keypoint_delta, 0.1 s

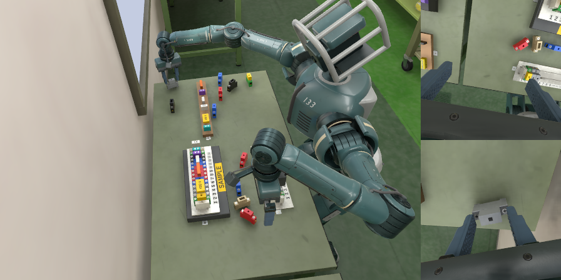R -252 978 1318, 0 100 1, -92 0 -39, 47. L 84 749 481, 0 100 1, -8 -1 100, 110. Base. Camera 1028, -5 73 68, 100 7 0

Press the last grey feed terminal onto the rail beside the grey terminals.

R499500500477499489527499511 L500500500
